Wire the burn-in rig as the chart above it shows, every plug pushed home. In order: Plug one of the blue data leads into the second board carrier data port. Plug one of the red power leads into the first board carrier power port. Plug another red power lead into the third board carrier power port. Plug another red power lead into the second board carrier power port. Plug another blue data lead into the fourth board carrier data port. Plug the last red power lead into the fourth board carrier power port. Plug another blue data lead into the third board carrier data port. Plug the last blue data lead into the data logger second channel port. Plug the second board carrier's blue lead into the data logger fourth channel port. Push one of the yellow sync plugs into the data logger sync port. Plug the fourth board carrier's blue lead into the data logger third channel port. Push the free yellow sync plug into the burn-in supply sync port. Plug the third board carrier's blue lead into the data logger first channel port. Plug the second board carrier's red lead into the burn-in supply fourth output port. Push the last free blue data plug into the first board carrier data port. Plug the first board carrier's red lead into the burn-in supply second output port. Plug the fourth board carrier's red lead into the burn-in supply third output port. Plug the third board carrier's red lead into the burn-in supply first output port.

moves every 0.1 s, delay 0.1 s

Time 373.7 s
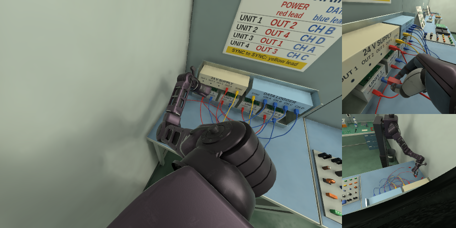C555 R555623380525581553590500457002t513529604i513550605m506538553r492536547l481535543e497607308 E455555

R512503518e501484520
R507503512500500500500e503490513
R503501505t502511497i502489496
Rt501506498i501493498
Rt501505499i501495499
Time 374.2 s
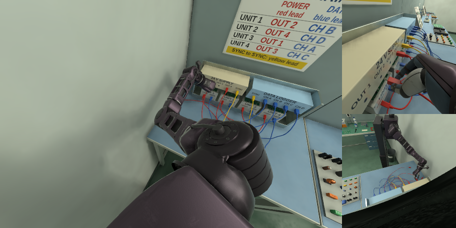C555 R560625387526581552589500455002t513529604i513550605m506538553r492536547l481535543e497602314 E455555

Rm500500501r500500501l501500501
hold
hold
R500496501496502502500e499488511
R500494503492503505500
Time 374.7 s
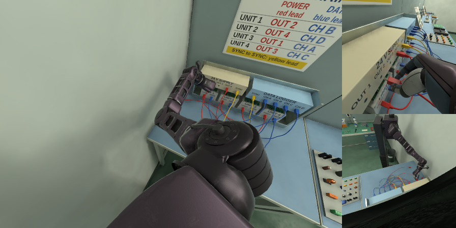C555 R560624387526581552589500455003t513529604i513550605m506538554r492536548l482535544e498602314 E455555

R500495503493503504500
R501498502
R501499501500500500500
R501499501
R501500500505498497500
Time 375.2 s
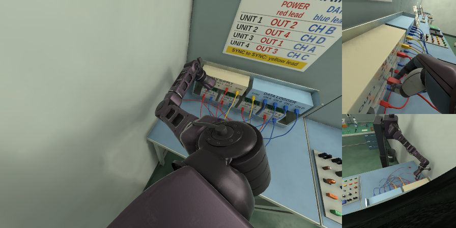C555 R560623389524586544588500452003t513529604i513550605m506538554r492536548l482535544e499597319 E455555

R501501499510497495500
R500502499512498494500
R500501499512500494500
R499501500513500494500
R499500500513499493500t501507498i501492497
